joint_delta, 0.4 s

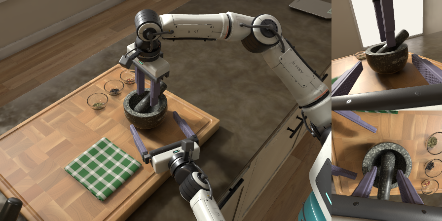R joints -42 144 38 57 -57 95 -33, 542 -430 139, 4 -11 -99, 61 -78 12, 52. L joints 89 -9 -100 68 -36 -9 -50, 524 -355 95, 33 -94 -7, -94 -33 0, 128. Torso joints 260. Camera 541 314 796, -5 -72 -70, -100 8 0

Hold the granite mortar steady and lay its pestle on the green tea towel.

R492503497501499495501500 L489481510468491513498500
